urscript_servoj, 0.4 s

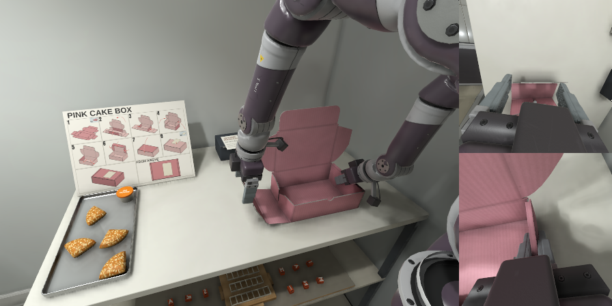R joints -11 50 53 69 15 -34 -3, 544 -126 904, 67 -1 -74, -2 -100 0, 13. L joints 9 37 31 88 0 13 76, 499 258 1002, 20 3 -98, 98 -9 20, 84. Torso joints 877. Base. Camera 33 424 1418, 82 -22 -53, -26 -96 -1
servoj([-0.1940, 0.8694, 0.9230, 1.2088, 0.2556, -0.5959, -0.0516]) # right
rq_move(219) # right
servoj([0.1551, 0.6436, 0.5452, 1.5291, 0.0023, 0.2199, 1.3280]) # left
rq_move(28) # left
set_torso([0.877])
set_base([0.000, 0.000, 0.0000])

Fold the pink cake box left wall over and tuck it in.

servoj([-0.1942, 0.8811, 0.9197, 1.2006, 0.2586, -0.5914, -0.0531]) # right
rq_move(237) # right
servoj([0.1136, 0.7302, 0.4914, 1.4130, 0.0910, 0.3935, 0.6360]) # left
rq_move(12) # left
set_base([0.000, 0.000, -0.0001])
